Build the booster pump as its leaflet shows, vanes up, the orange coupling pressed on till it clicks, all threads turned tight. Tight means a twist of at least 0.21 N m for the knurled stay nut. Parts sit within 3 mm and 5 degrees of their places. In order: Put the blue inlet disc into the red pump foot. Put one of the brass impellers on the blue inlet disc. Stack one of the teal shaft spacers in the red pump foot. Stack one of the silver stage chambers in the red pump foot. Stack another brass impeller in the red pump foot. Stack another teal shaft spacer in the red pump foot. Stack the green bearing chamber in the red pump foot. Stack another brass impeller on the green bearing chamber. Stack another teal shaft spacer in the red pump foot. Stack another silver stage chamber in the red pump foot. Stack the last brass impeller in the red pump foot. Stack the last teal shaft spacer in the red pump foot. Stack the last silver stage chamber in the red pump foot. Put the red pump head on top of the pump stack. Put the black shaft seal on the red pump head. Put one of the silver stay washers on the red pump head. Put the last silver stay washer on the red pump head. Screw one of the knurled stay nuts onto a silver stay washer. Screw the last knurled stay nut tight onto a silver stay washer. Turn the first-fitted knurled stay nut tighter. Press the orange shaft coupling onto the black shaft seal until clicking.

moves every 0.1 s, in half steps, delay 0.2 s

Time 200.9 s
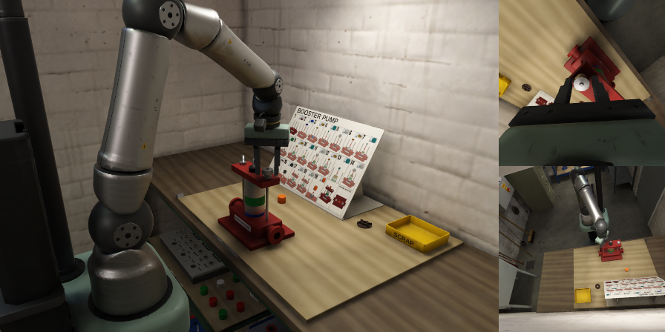C520 R511597489500600500400500496038e459498426

R500500500500392500500
R502500500500392500500
R500500500500392500500
R500500500500394500500
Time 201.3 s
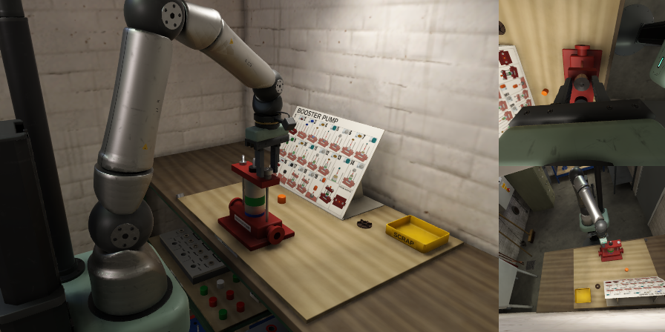C520 R511597489500600501436500423038e460498425

R500500500500392500500
R500500500500392500500
R500500500500392500500e513502491
R500500500500392500500
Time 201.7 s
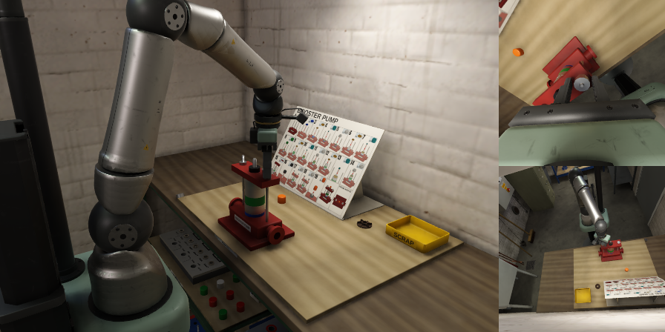C520 R510597489500600501514501401038e461498424

R502500500500394500500
R500500500500394498500
R500500500500392498500
R500500500498392500500
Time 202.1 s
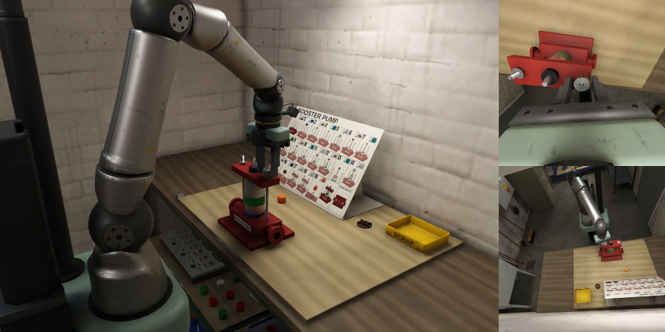C520 R511597489500600500582500443038e463498423

R500500500498392500500
R500500500500392500500e514504487
R498500500500394500500
R500500500500394500500
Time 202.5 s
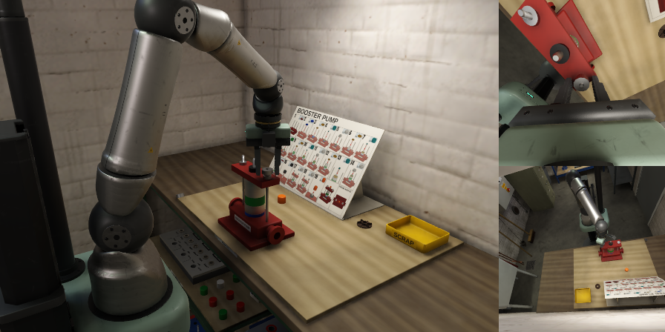C520 R510597489500600500597500523038e466499421

R500500500500392500500
R502500498500392500500
R500500500500392500500
R500500500500392500500e529508480
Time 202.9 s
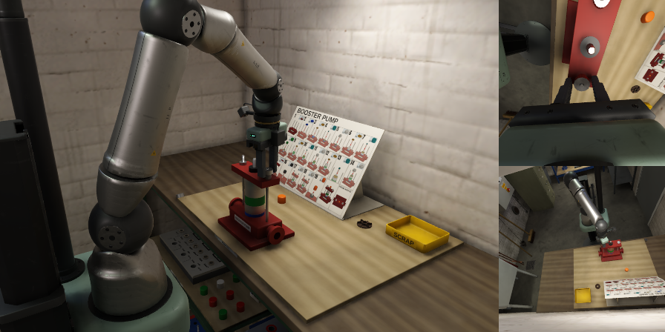C520 R511597489500600500549500587038e469500418

R500502500500394500500
R500502500500394500500
R498500502500392500500
R500500500500392500500
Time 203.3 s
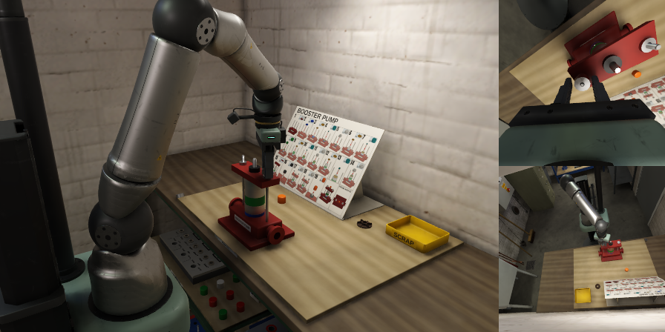C520 R510597489501600500468500595038e475502414

R502500500500400500500e555528467
R500500500500440500500
R500500500500480500500
hold
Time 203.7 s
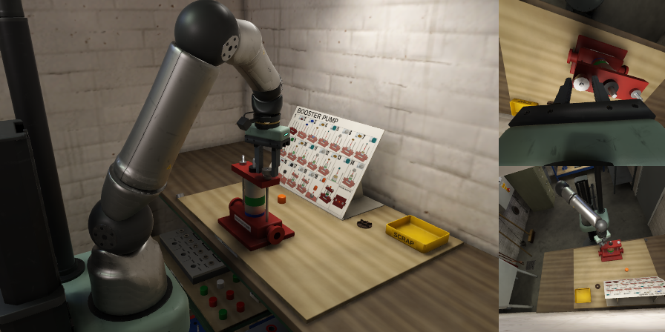C520 R511597489500600500416500554038e484507408

hold
R502500500500502502462
R500500500
hold
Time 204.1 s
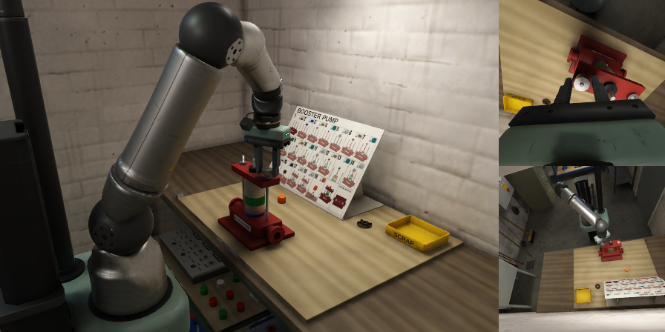C520 R511597489500600500415500553028e485507408

hold
R500500500500508500500
R500500500500546500500
R500500500500586500500
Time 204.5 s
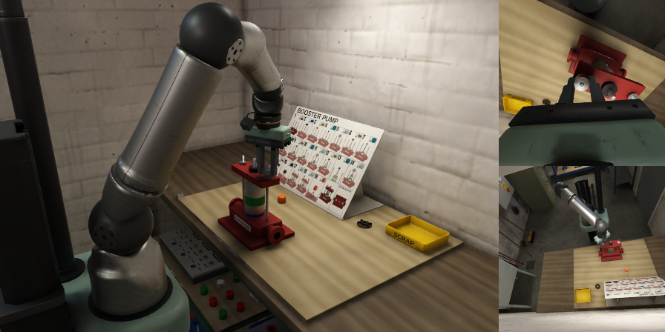C520 R511597489500600500417500555027e484507408

R500502500500604500500
R500502500500608500500
R500500500500608500500
R500500500500608500500
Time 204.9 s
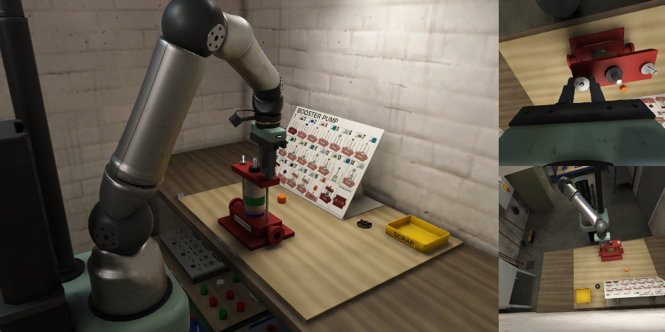C520 R511597489500600500476500597027e475502414

R498500500500608500500
R498500500500608500500
R498500500500608500500
R500500500500608500500
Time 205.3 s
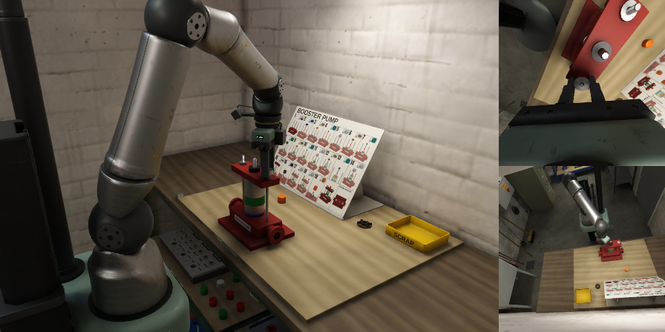C520 R511597489500600500556500583027e468500419

R500500500500606500500
R500500502500608500500
R500500502500608500500
R500500502500608500500
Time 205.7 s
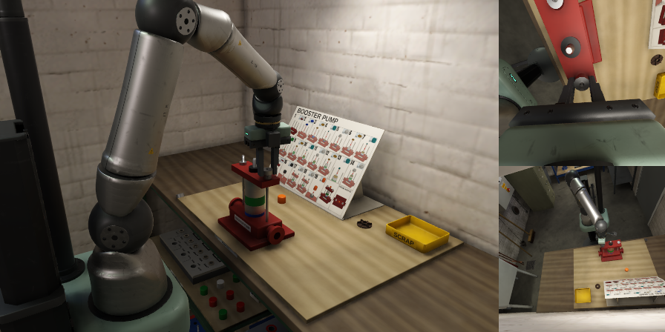C520 R511597489500600500599500515027e465499421

R500500502500608500500
R500500502500608500500
R500500502500608500500e498500502
R500500502500608500500
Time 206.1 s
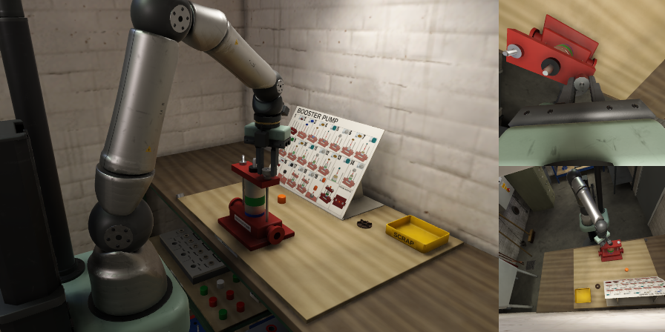C520 R510597489500600500577500437027e462498423

R500500502500608500500
R500500502500608500500
R502500500500606500500
R502500500500606500500
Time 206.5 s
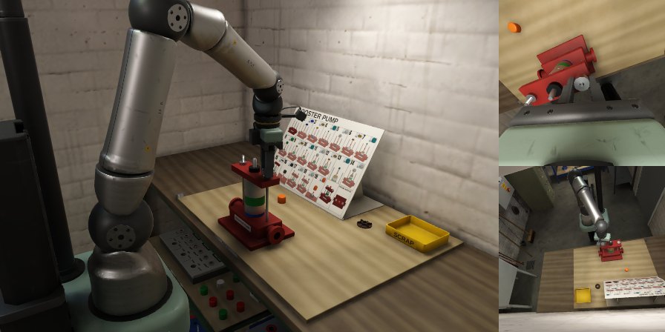C520 R510597489500600500505500400027e461498424

R502500500500608500500
R502500500500608500500
R502500500500608500500
R502500500500608500500
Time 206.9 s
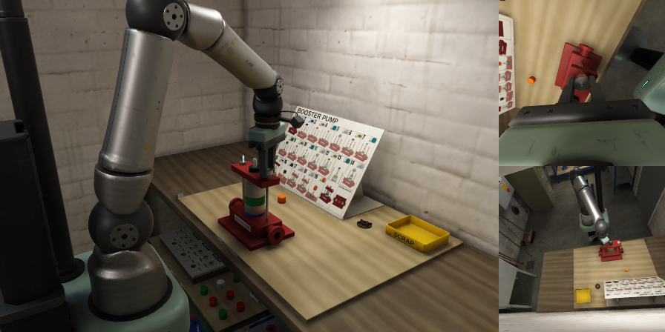C520 R510597489500600500430500429027e460498426

R500500500500608500500
R500500500500608500500
R500500500500608500500
R500500500500600500500
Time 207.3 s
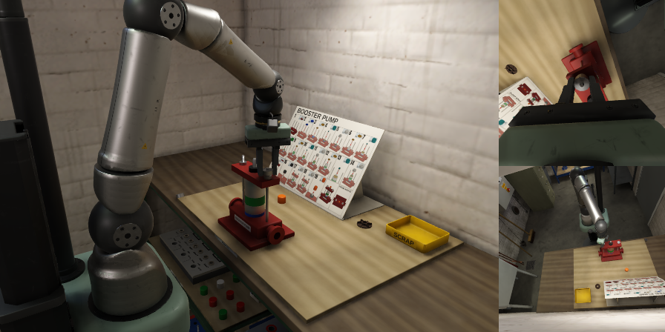C520 R510597489500600500400500504027e459498427

R500500500500562500500
R500500500500522500500
hold
hold
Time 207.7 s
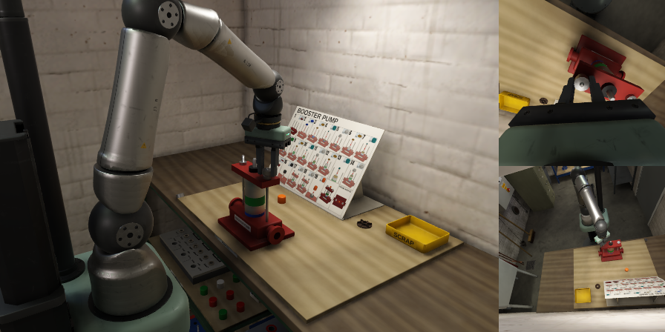C520 R511597489500600500414500550027e458498427

R500500500500500500513
hold
hold
hold
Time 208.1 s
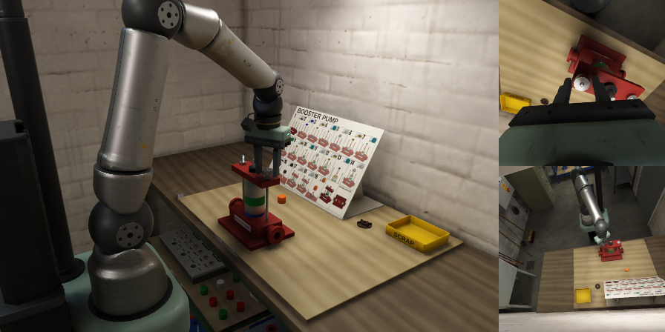C520 R511597489500600500414500550040e458498427

R500498498500498500500
R500486500500492500500
R496472503500484500500
R485454515502466502500
R470444532507444503508
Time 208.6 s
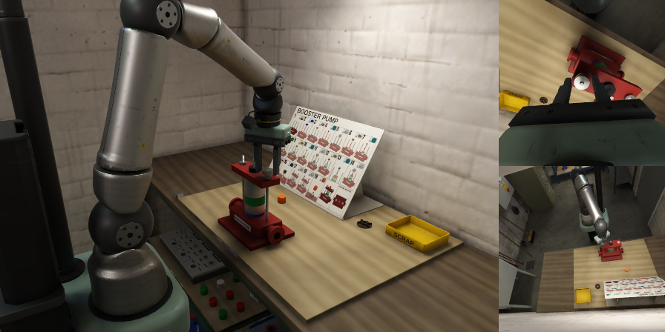C520 R510594489500600500411500545040e457498426

R449450551509428506500
R433464566510420510500
R427478573509414513500e520506517
R424488572507410515500
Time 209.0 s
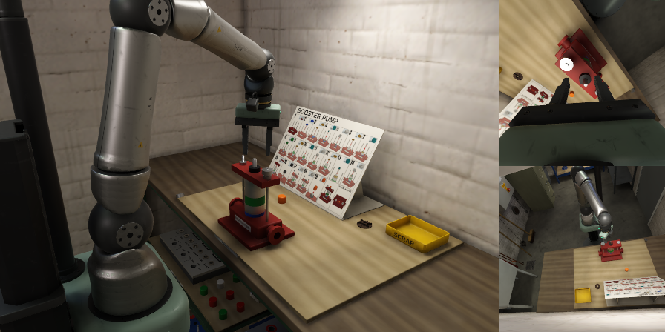C520 R500583500494600505400494494048e454497426

R424502570505410515500
R422516570503412516500
R427530565499414516500
R433542562497416517500
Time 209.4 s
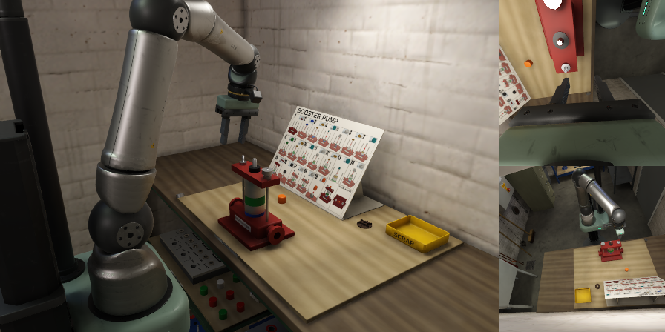C520 R482583516480598500428485432048e463501435

R436552557497422515500
R439558555496426511500e545560587
R443562552494426509500
R447564551492428510500
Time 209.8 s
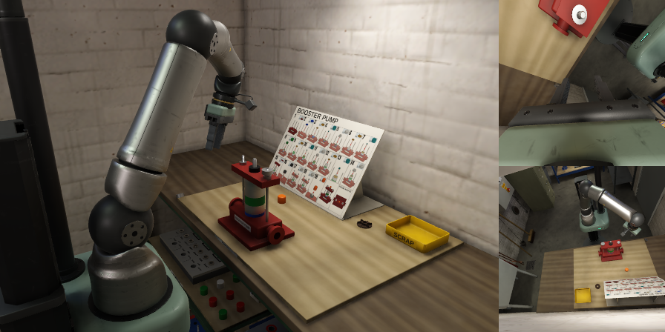C520 R468594529475595482483477404048e474512453

R447562551489428508500
R447562551489428506500
R447564553489428504500
R449564553489428504500
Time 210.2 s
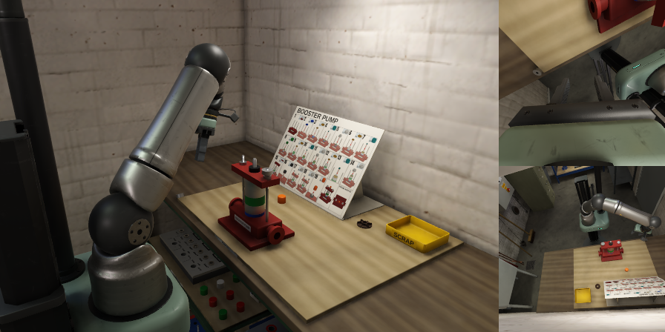C520 R456609540485591462539470413048e475530476

R451564554488428502500
R451562554490428500500
R453560554489430498500
R459556551491434496500
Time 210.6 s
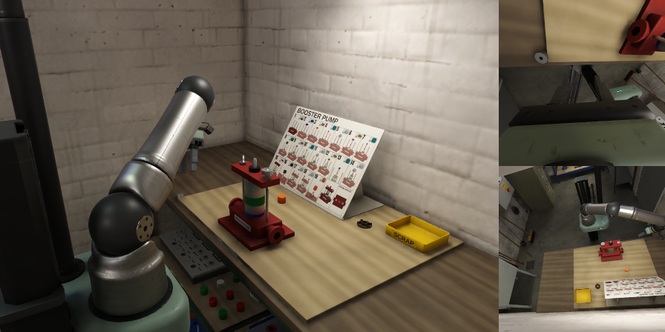C520 R445623553508587452579465450048e461550495

R471540538493452497500
R482522524498470498500
R494510511500486498500
hold
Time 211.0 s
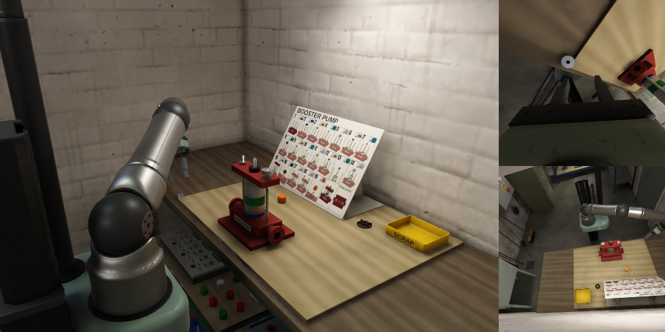C520 R438632561527584453591462485048e446564503

hold
hold
hold
R500508502502500502500
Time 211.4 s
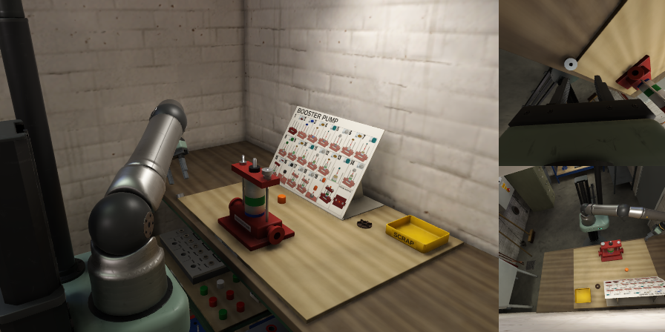C520 R438632561529584454591461487048e445565503

R500518502507500505500e522496498
R500532502512500508500
R500540500514500510500
R498540500512500508500
